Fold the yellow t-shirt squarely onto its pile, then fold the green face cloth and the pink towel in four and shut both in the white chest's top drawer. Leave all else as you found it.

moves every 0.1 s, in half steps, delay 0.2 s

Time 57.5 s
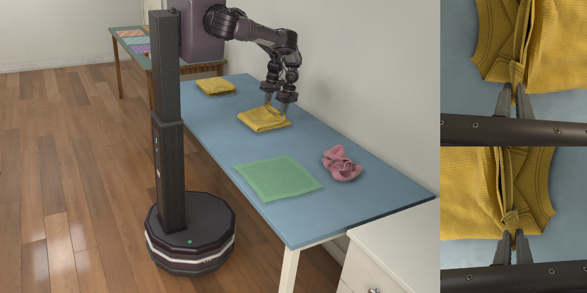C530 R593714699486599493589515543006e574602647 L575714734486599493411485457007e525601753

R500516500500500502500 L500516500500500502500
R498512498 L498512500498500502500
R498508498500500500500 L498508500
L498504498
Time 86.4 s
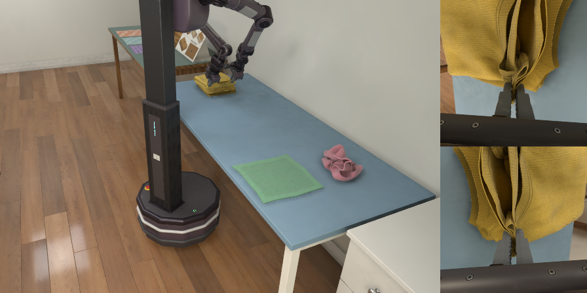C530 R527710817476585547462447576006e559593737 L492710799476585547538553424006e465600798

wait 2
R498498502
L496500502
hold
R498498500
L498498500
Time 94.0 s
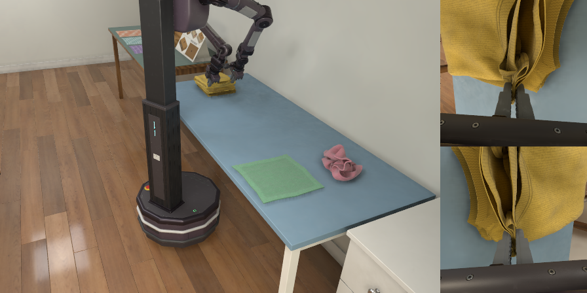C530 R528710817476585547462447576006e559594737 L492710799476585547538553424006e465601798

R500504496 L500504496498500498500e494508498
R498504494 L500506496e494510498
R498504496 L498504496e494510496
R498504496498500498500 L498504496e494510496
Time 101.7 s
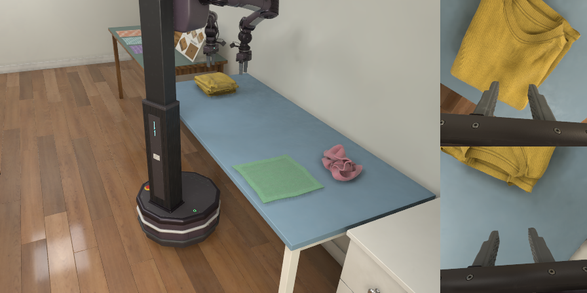C530 R544688795500600500557500582043e566582734 L494688831500600500443501418043e433574833

R498498498500500500500 L500498498500500500500
hold
hold
hold
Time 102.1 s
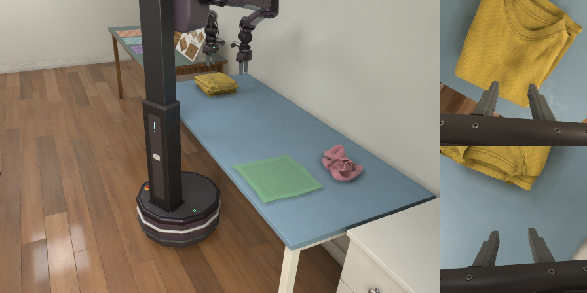C530 R544688795500600500557500582043e566581735 L494688831500600500443500418043e434573833

hold
R500498498
hold
hold
R500498498
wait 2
B499499500
B497495498
L498498498 B495490495
B492484493
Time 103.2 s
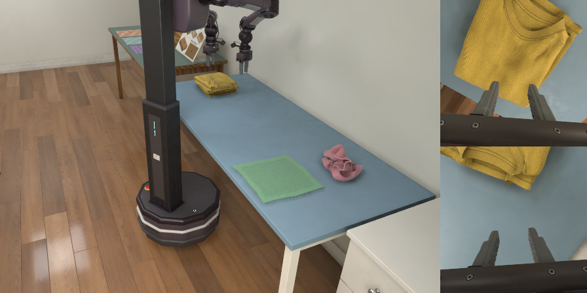C530 R545688795500600500557500582043e567581733 L494688830500600500442500418043e435573832

B489478491
B485473488
B483468485
B481464484
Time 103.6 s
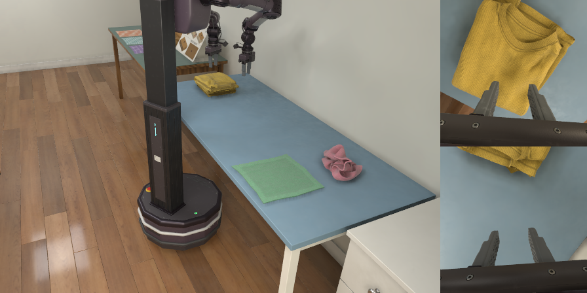C530 R551688783500600500560500580043e572581721 L502688820500600500440500420043e443573823

B478460482
B476456480
B474452478
B472449477
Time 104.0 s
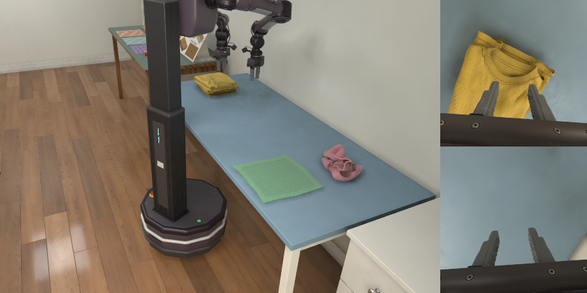C530 R562688762500600500563500577043e581581696 L515688802500600500436500423043e457573805

B470446476
B469443475
B468441474
B467439472
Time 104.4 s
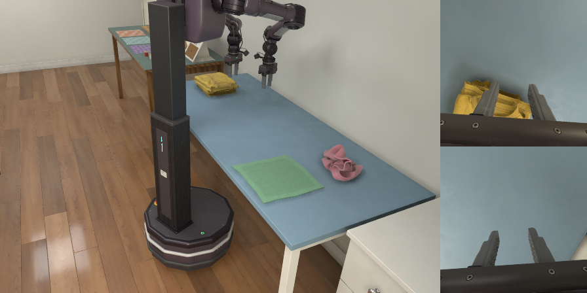C530 R579688725500600500570500572043e591581661 L534688768500600500430500428043e476573780

B466439472
B465438472
B465437472
B466437472
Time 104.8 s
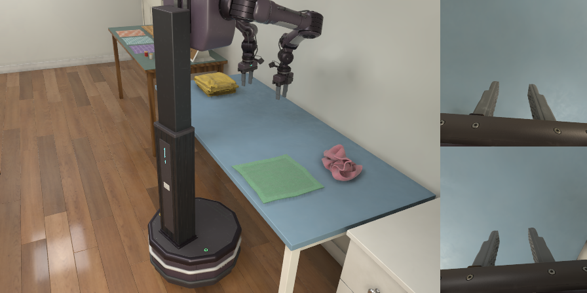C530 R591688690500600500575500566043e599581621 L550688737500600500425500434043e494573749

B466439472
B466440472
B467441473
B469443475
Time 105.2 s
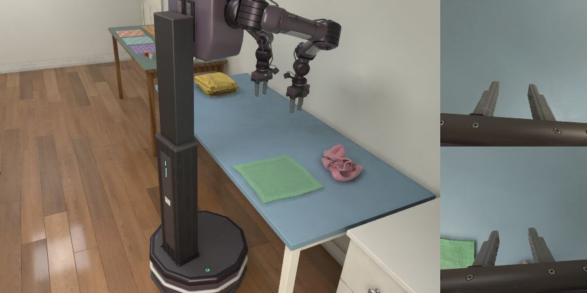C530 R602688649500600500580500560043e603581579 L565688699500600500419500441043e511573716

B471446476
B472449477
B474452478
B476456480
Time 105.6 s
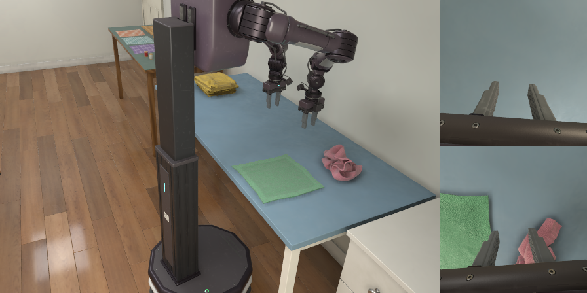C530 R608688611500600500585500553043e605581543 L576688664500600500415500447043e523573686

B478459482
B480464484
B483469486
B486474488
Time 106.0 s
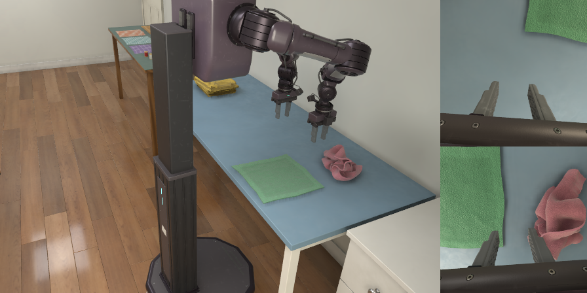C530 R611688582500600500588500548043e603581515 L582688636500600500412500452043e530573663

B489478491
B492484493
B495489495
B497495497
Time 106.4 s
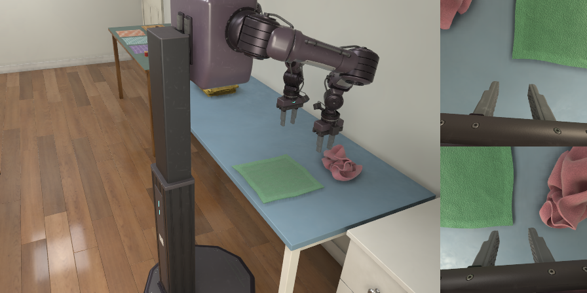C530 R612688565500600500589500545043e602581501 L584688621500600500410500455043e533573650

hold
hold
hold
hold
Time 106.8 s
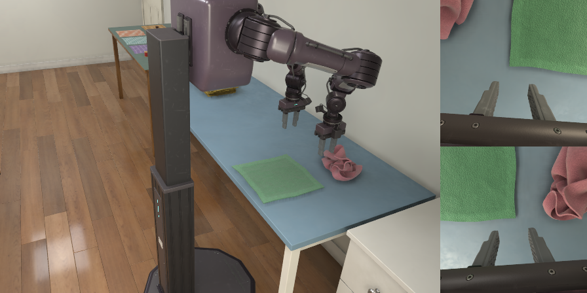C530 R612688562500600500590500544043e602581499 L585688618500600500410500456043e534573649

hold
hold
hold
hold
